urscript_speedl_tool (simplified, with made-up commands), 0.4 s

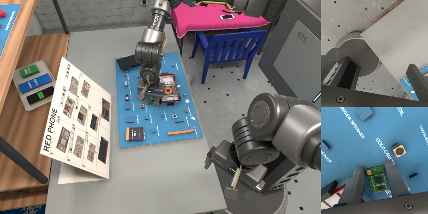R -34 815 630, 0 100 0, -98 0 21, 35. L 178 592 206, 0 100 0, -76 0 65, 110. Base. Camera 836, 0 80 60, 100 0 0

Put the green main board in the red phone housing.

right: speedl(in_tool([0.000, -0.002, 0.001, 0.00, 0.00, 0.00]), a=5)
right: rq_move(201)
left: speedl(in_tool([0.000, 0.000, 0.000, 0.00, 0.00, 0.00]), a=5)
left: rq_move(0)
set_base([0.000, 0.000, 0.000])
